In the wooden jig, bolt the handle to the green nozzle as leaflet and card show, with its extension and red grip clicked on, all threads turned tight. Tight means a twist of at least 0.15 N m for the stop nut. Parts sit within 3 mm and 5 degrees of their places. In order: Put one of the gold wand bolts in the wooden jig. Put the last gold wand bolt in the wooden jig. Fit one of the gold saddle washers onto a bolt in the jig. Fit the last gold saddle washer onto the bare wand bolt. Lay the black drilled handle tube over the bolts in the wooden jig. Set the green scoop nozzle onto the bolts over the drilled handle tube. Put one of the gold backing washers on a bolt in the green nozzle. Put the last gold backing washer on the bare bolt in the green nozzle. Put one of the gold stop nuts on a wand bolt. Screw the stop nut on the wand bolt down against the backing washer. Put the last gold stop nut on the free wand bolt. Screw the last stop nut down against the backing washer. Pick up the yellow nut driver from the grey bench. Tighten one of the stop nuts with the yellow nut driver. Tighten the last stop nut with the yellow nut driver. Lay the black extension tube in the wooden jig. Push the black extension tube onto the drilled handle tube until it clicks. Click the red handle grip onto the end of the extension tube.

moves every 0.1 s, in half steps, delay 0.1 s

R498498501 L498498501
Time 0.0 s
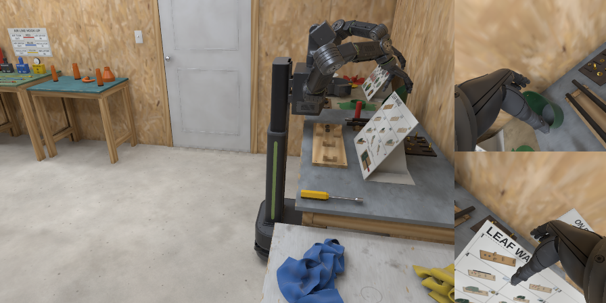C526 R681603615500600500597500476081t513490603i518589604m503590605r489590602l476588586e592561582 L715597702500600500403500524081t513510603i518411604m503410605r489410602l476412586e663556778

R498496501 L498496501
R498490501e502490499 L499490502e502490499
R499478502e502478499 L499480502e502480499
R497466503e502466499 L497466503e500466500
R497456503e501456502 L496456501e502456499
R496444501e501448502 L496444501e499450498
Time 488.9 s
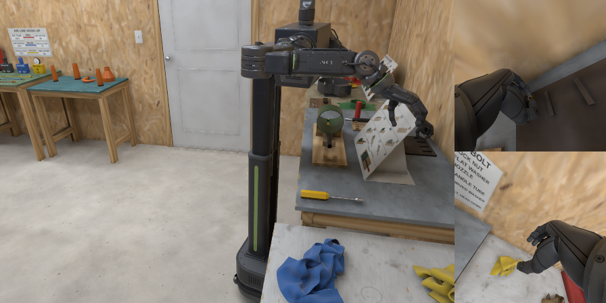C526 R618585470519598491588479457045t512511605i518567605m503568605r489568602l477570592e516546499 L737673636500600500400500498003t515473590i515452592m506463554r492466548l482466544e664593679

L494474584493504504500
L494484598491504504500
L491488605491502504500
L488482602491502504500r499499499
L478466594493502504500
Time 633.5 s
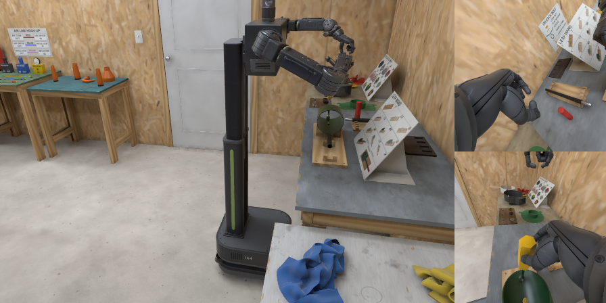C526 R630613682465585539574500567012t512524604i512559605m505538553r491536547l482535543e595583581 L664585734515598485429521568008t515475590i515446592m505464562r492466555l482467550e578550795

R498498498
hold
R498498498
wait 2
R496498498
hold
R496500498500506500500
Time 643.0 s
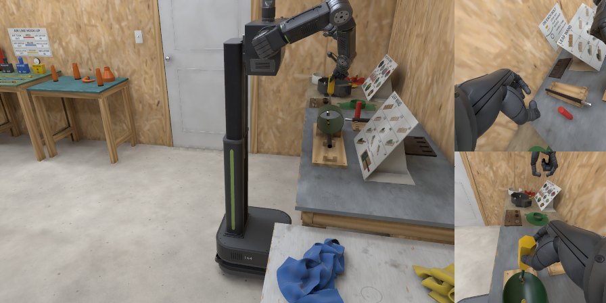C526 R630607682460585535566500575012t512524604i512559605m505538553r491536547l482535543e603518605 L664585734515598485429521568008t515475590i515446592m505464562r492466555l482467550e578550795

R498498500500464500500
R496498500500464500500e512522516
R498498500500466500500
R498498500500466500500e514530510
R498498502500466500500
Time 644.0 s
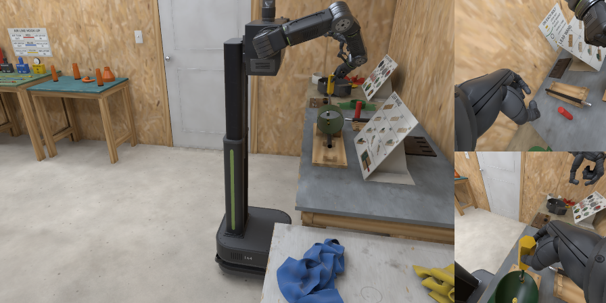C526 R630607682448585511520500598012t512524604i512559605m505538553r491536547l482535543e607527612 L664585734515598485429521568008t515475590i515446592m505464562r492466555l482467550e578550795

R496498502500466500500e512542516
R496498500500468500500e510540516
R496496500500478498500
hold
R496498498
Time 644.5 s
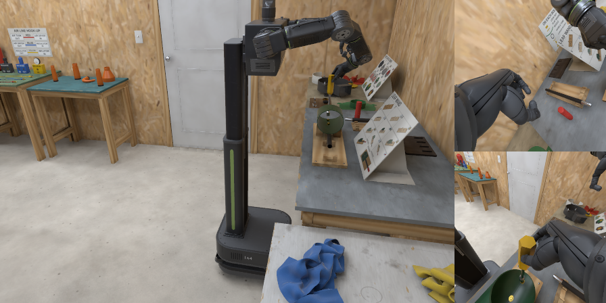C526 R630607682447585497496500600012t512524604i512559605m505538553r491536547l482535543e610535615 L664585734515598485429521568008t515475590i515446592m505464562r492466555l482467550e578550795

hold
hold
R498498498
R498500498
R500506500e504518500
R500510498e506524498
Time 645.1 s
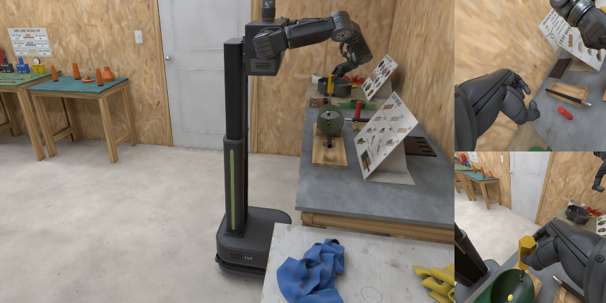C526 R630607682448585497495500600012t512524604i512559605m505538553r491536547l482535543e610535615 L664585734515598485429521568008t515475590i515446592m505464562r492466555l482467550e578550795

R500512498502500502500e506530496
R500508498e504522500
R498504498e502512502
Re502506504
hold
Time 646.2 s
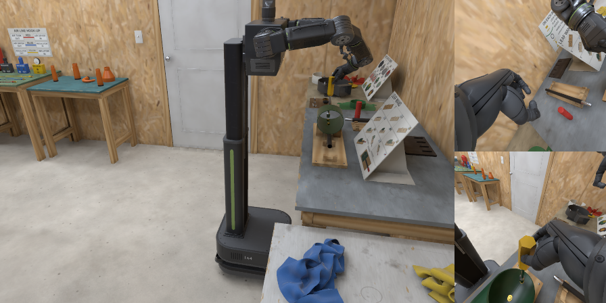C526 R631609682447585497494500600012t512524604i512559605m505538553r491536547l482535543e610539614 L664585734515598485429521568008t515475590i515446592m505464562r492466555l482467550e578550795

R496504496e504518496
R496504498e502516496
R498504498e502518496
R498506498e502520496
R498506498e502518498
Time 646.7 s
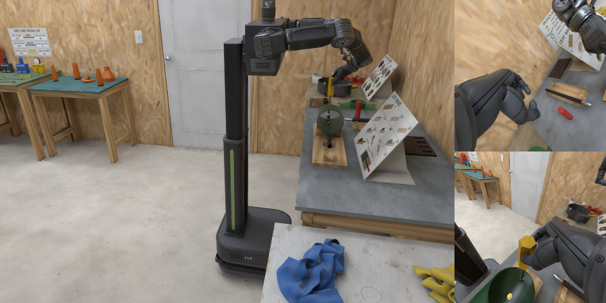C526 R631611682448585496494501600012t512524604i512559605m505538553r491536547l482535543e611542612 L664585734515598485429521568008t515475590i515446592m505464562r492466555l482467550e578550795

R496506498e502520496
R496506498e502520496
R496506498t507537480i510456473e502522496
R498506498e500516498
R496506498e502518500
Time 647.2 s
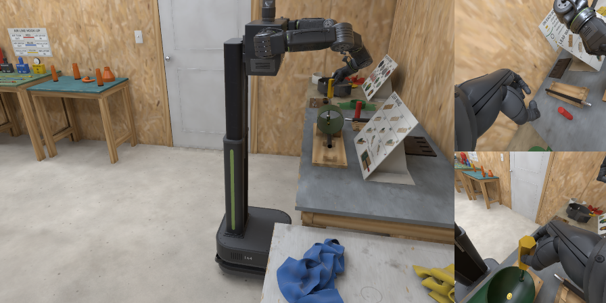C526 R631613682448585496494501600012t512524604i512559605m505538553r491536547l482535543e611546611 L664585734515598485429521568008t515475590i515446592m505464562r492466555l482467550e578550795

R496498498e500502502
Re500498504
hold
R498498498
hold
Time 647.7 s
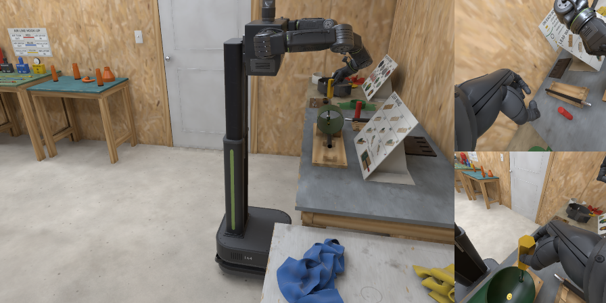C526 R631613682448585497494501600012t515524604i512559604m505538553r491536547l482535543e611546610 L664585734515598485429521568008t515475590i515446592m505464562r492466555l482467550e578550795

hold
R496498498500502500500t503538480
R496498496500508500500
R498498496500516500500
R498500494500522500500
R498500496500524500500
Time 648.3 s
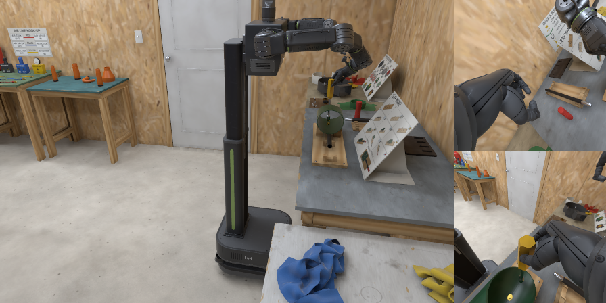C526 R631613682447585500500500600012t514524604i512559604m505538553r491536547l482535543e611546609 L664585734515598485429521568008t515475590i515446592m505464562r492466555l482467550e578550795

R496500496500526500500
R496500496500526500500
R496498496500526500500
R496500496500526500500
R496500496500524500500
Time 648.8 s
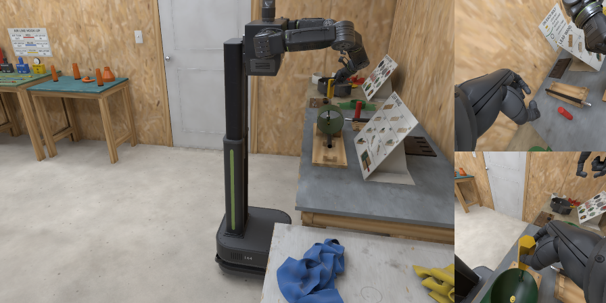C526 R631613682448585510519500598012t514524604i512559604m505538553r491536547l482535543e610543603 L664585734515598485429521568008t515475590i515446592m505464562r492466555l482467550e578550795

R496500496500524500500
R496498496500524500500
R496500496500526500500t502538479i509456473
R496500496500526500500
R496500496500524500500
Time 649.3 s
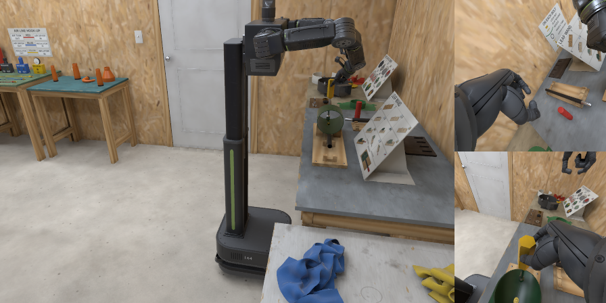C526 R631613682451585519537501593012t513524604i512559604m505538553r491536547l482535543e608540599 L664585734515598485429521568008t515475590i515446592m505464562r492466555l482467550e578550795

R496500496500518500500
R496500498500514500500
R498500498500510500500
R498500498500508498500
R496500498500508498500
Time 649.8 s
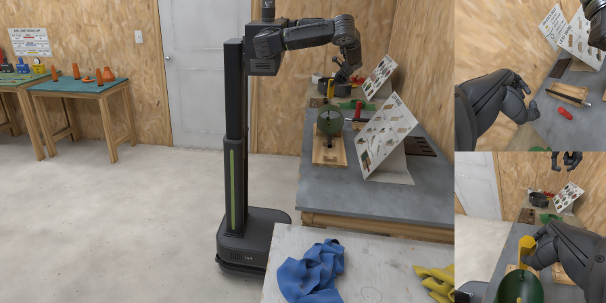C526 R631613681453585525548501588012t512524604i513559604m505538553r491536547l482535543e607537597 L664585734515598485429521568008t515475590i515446592m505464562r492466555l482467550e578550795

R496500498500508500500
R496500498502508500500
R496500498502508500500t506537480
R496500498500508500500
R496500498500508500500
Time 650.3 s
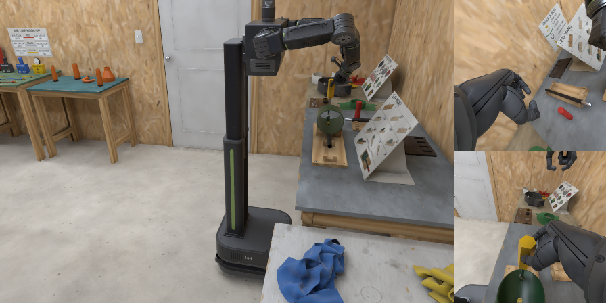C526 R630613681455585528553501585012t512524604i513559604m505538553r491536547l482535543e607536596 L663585734515598485429521568008t515475590i515446592m505464562r492466555l482467550e578550795

R498498498500510500500
R496500498500510500500
R496500498500508498500
R498498498500496500500
hold
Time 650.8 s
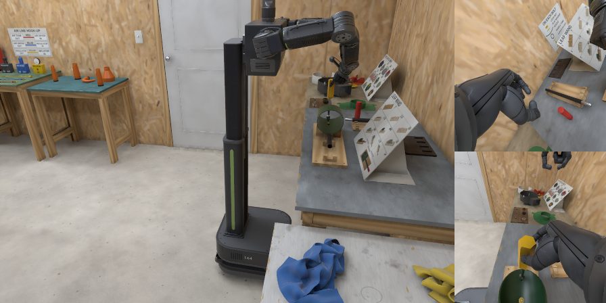C526 R630613681457585530559501581012t512524604i513559604m505538553r491536547l482535543e606534595 L664585734515598485429521568008t515475590i515446592m505464562r492466555l482467550e578550795

hold
hold
hold
R494498498500504500500
R496500498500508500500
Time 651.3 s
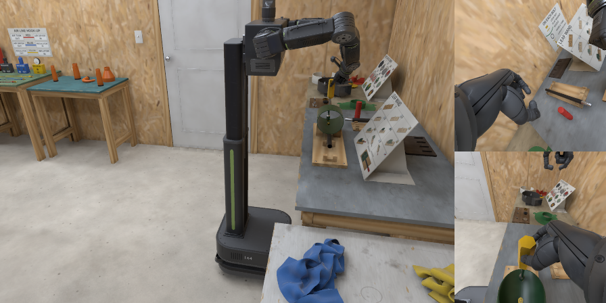C526 R631613681456585529556501583012t512524604i513559604m505538553r491536547l482535543e606535596 L664585734515598485429521568008t515475590i515446592m505464562r492466555l482467550e578550795

R496500498500512500500
R496500496500514500500
R496500496500516500500
R496500496500516498500
R498502498500516498500
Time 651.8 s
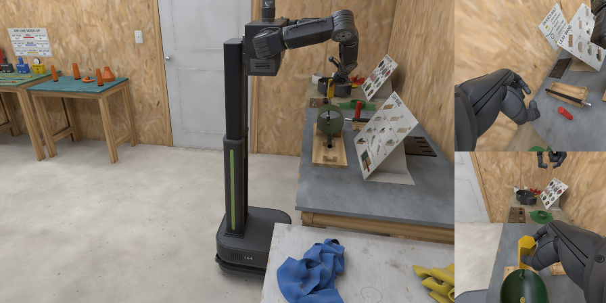C526 R630613681459585533564501577012t512524604i513559604m505538553r491536547l482535543e606533595 L664585734515598485429521568008t515475590i515446592m505464562r492466555l482467550e578550795

R496502498500516500500
R496500498502516500500
R496500496502516500500
R496500496500516500500
R496500496500514500500
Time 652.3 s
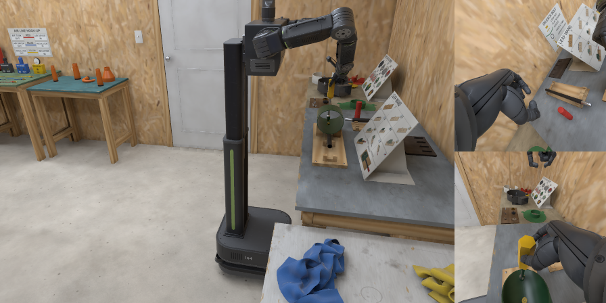C526 R630613681463585538573500569012t512524604i513559604m505538553r491536547l482535543e605531595 L663585734515598485429521568008t515475590i515446592m505464562r492466555l482467550e578550795

R496500498500512500500
hold
hold
Rt506538479
hold
hold
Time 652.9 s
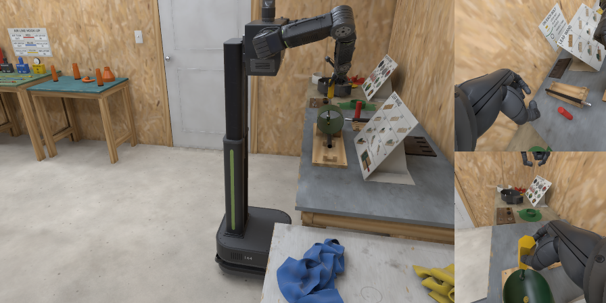C526 R630613681466585540577501564012t512524604i513559604m505538553r491536547l482535543e605529595 L664585734515598485429521568008t515475590i515446592m505464562r492466555l482467550e578550795

R496500498500504500500
R496500498500512500500
R496500498500520500500
R494500498500524500500
R494500498500524500500
R494500498500524500500
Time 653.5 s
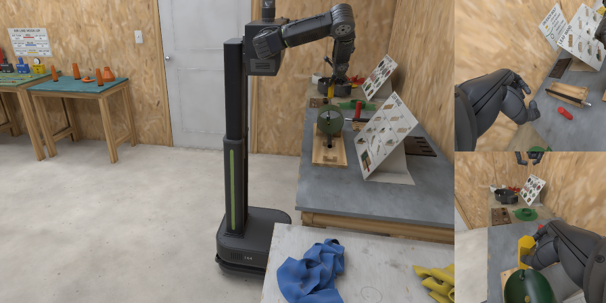C526 R630613681470585543583501556012t512524604i513559604m505538553r491536547l482535543e604527596 L664585734515598485429521568008t515475590i515446592m505464562r492466555l482467550e578550795

R496500498500524500500
R496500496500524500500
R494502496500524500500
R494502496500524500500
R494502498500524500500
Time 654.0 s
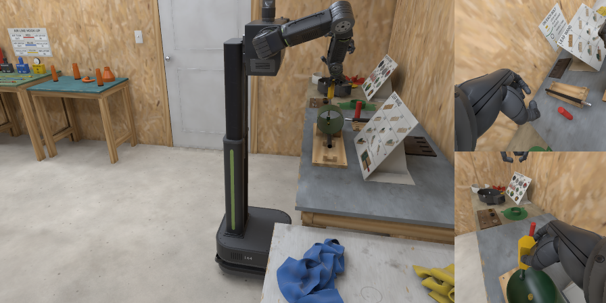C526 R630613681478585548591501541012t512524604i513559604m505538553r491536547l482535543e604525598 L664585734515598485429521568008t515475590i515446592m505464562r492466555l482467550e578550795

R496502498500524500500
R496502498500524500500t509537479i508456473
R496502498500526498500
R496502500500522498500
R498498498500496500500
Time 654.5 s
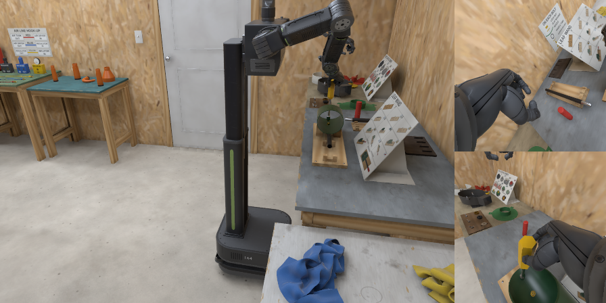C526 R630613681486585551597501524011t510525603i514560605m505538553r491536547l482535543e604524601 L663585734515598485429521568008t515475590i515446592m505464562r492466555l482467550e578550795

Rt511536481
hold
hold
hold
hold
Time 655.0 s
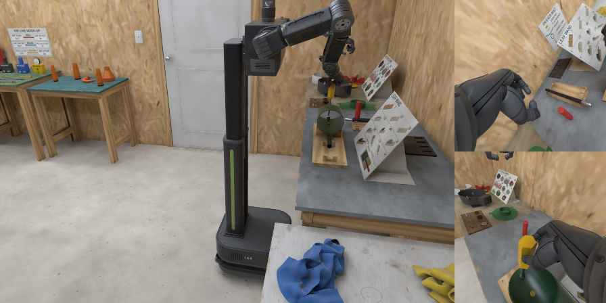C526 R630613681485585551596501526011t511525603i514560605m505538553r491536547l482535543e604524600 L664585733515598485429521568008t515475590i515446592m505464562r492466555l482467550e578550795

R496500500500506500500
R496500498500512500500t511536480i509455473
R496502498500516500500
R496502498500516500500
R496502498500516500500
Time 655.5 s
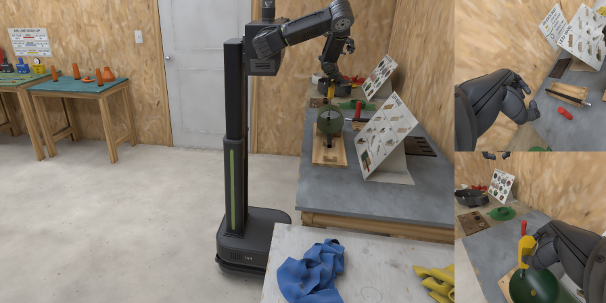C526 R630613681487585552598501522011t510525603i513560605m505538553r491536547l482535543e604524601 L664585734515598485429521568008t515475590i515446592m505464562r492466555l482467550e578550795

R496502498500518500500
R496502498500518500500
R496502498500518500500
R496500498500518500500
R496502498500518500500t513536480
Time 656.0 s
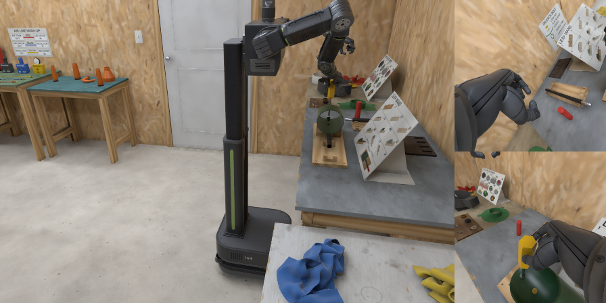C526 R630613681493585553599501511011t510525603i513561605m505538553r491536547l482535543e605524603 L663585734515598485429521568008t515475590i515446592m505464562r492466555l482467550e578550795

R496502500500518500500
R496502500500516500500
R496502500500512500500
R496500498
hold
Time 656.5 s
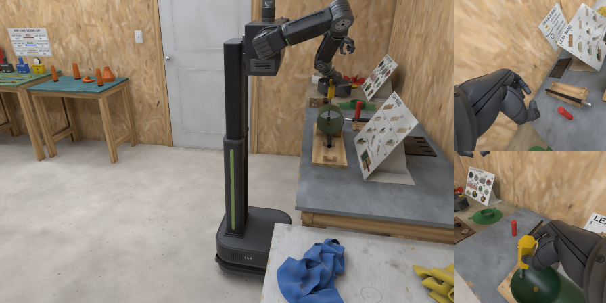C526 R630613681499585553600501500011t511525603i513561605m505538553r491536547l482535543e605524605 L663585734515598485429521568008t515475590i515446592m505464562r492466555l482467550e578550795

hold
R498498498500500500500
R498498498500498500500
R498500498500496500500e502512488
R498498498500494500500e502514482
R498498498500492500500e501518480
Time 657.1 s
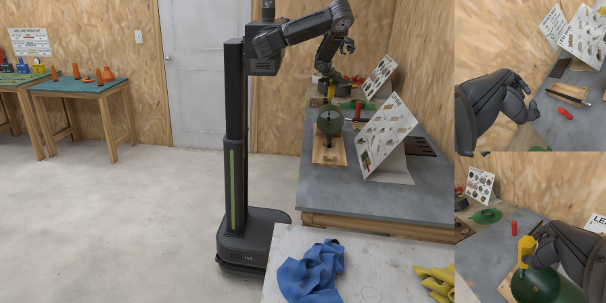C526 R630613681498585553600501502011t511525603i513560605m505538553r491536547l482535543e605524604 L664585734515598485429521568008t515475590i515446592m505464562r492466555l482467550e578550795

R498498498500492500500e501516480
R498498498500492500500e502514482
R496496498502492500500t512537479i510455474e500514482
R496496498502492500500e500514482
R496498498500492500500e500514482
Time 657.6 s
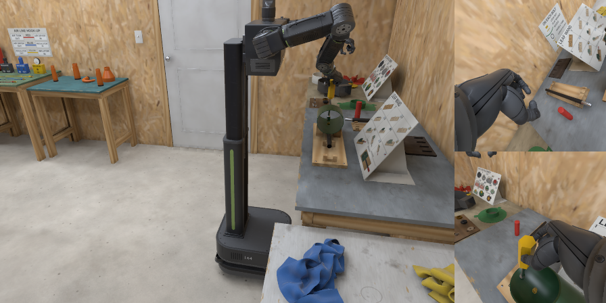C526 R630613681494585553600501509012t512525603i513560604m505538553r491536547l482535543e605528599 L664585734515598485429521568008t515475590i515446592m505464562r492466555l482467550e578550795

R498498498500492500500e500512484
R498498498500490500500e500512486
R498496498500490500500e500512486
R496496498500490500500
R498496498500492500500
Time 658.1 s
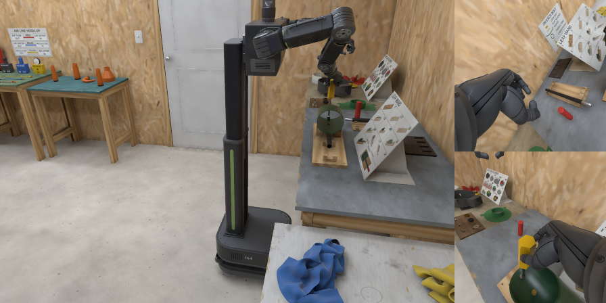C526 R630613681490585552599501517012t514525603i512560604m505538553r491536547l482535543e605531595 L664585734515598485429521568008t515475590i515446592m505464562r492466555l482467550e578550795

hold
hold
hold
R496496496500498502500e498508492
R496496496500494502500t508537480i511456475
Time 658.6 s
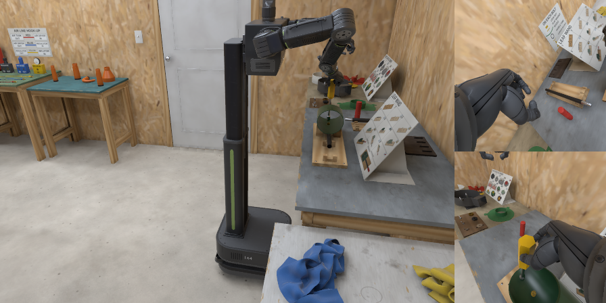C526 R630613681489585552598500521012t515525604i512560604m505538553r491536547l482535543e605531594 L664585734515598485429521568008t515475590i515446592m505464562r492466555l482467550e578549795

R496496496502492502500
R496496498502492500500e500510492
R496496498500492500500e500510492
R496496498500492500500e500510494
R496494498e498506492
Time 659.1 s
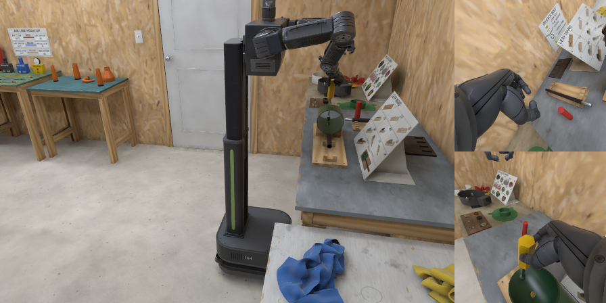C526 R630613681486585551596500526011t516525604i512560604m505538553r491536547l482535543e605534591 L664585734515598485429521568008t515475590i515446592m505464562r492466555l482467550e578550795

Re498502492
R496492498500504502500
R496492498500506502500t506537479
R496494498500508502500
R496494498500508502500
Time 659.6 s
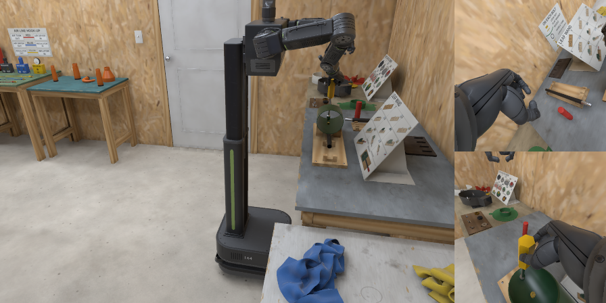C526 R630613681486585551597501526011t516525604i512560604m505538553r491536547l482535543e604535590 L664585734515598485429521568008t515475590i515446592m505464562r492466555l482467550e578550795

hold
R496494496
R496492496500500500500
R496490496500496500500t506537479i511456474
R496488498
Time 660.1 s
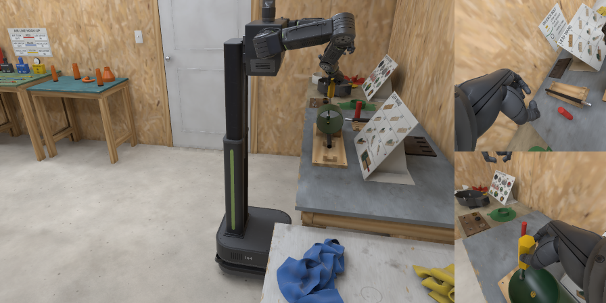C526 R630612681487585551597501524011t515525604i512560604m505538553r491536547l482535543e604535590 L664585734515598485429521568008t515475590i515446592m505464562r492466555l482467550e578550795

R498486498
hold
hold
hold
hold
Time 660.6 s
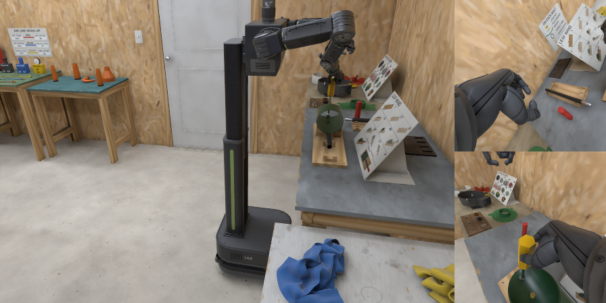C526 R630610681486585551597501525011t515525604i512560604m505538553r491536547l482535543e604533590 L664585734515598485429521568008t515475590i515446592m505464562r492466555l482467550e578550795

R496488498
R496480498500498500500
R498478498500488500500t505537479i510455474
R498484498500478500500e494482500
R500490498500470500500e496486500
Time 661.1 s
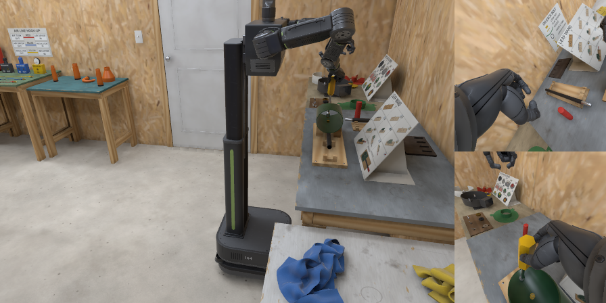C526 R630608681484585551596501529011t515525604i512560604m505538553r491536547l482535543e603530590 L664585734515598485429521568008t515475590i515446592m505464562r492466555l482467550e578550795

R500496498500468500500e498486508
R500496498502466500500t502536480
R500498500502466500500
R500496500500466500500
R500498500500466500500
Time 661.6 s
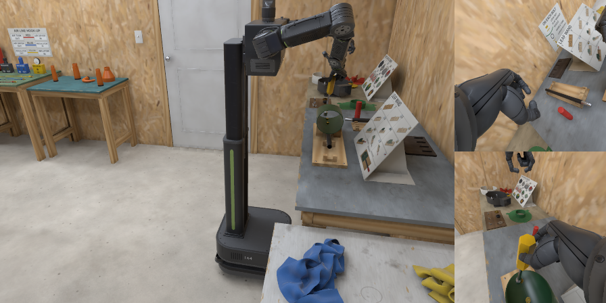C526 R630607681472584546586501551011t517525604i512560604m505538553r491536547l482535543e603527592 L664585733515598485429521568008t515475590i515446592m505464562r492466555l482467550e578550795

R498496500500466500500t501536480
R498498500500466500500
R498498498500466500500
R500498498500466500500e507498532
R500496500500466500500t501536480i510455473
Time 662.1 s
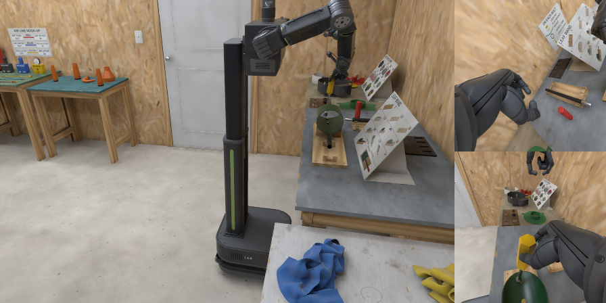C526 R630607681461585537570501572011t516525604i512560604m505538553r491536547l482535543e603522599 L664585734515598485429521568008t515475590i515446592m505464562r492466555l482467550e578550795

R498496500500466500500e511514520
R498498502500464500500
R498498500500466500500e514526512
R498498500500466500500
R498496500500466500500t501536480e514534508
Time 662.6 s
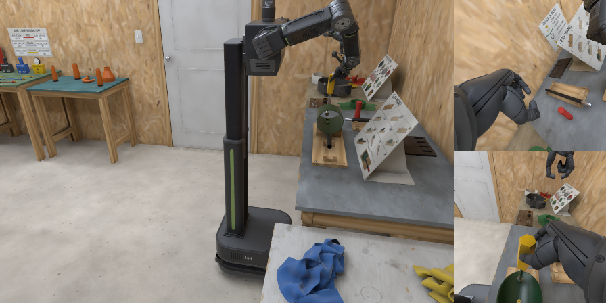C526 R630607681453584526549501587011t515525604i512560604m505538553r491536547l482535543e605524604 L664585734515598485429521568008t515475590i515446592m505464562r492466555l482467550e578550795

R498496500502466498500
R500498502502466498500e514540510
R500498502502466500500e514540514
R498498502500466500500e514542514
R496496500500466500500e512540514
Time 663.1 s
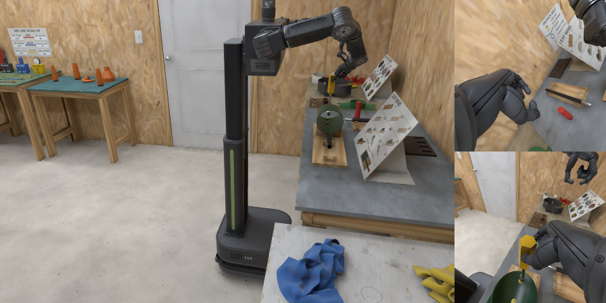C526 R630607682448584513525500597011t512525604i512561604m505538553r491536547l482535543e608530605 L664585734515598485429521568008t515475590i515446592m505464562r492466555l482467550e578550795

R496498500500466500500e512544516
R498498500500466500500e513546522
R498498502500466500500e511544526
R498498502500466498500e511546528
R496498502502468498500
